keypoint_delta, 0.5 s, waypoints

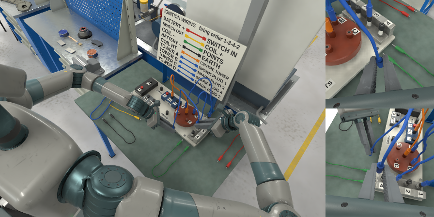R 177 794 511, -51 74 43, 64 0 77, 14. L 59 925 563, 72 69 -12, 4 -22 -98, 14. Base. Camera 1005, 0 80 61, 100 -1 0

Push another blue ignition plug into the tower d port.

R549543549547494558537494526 L532424563499509578493495550 B500499500
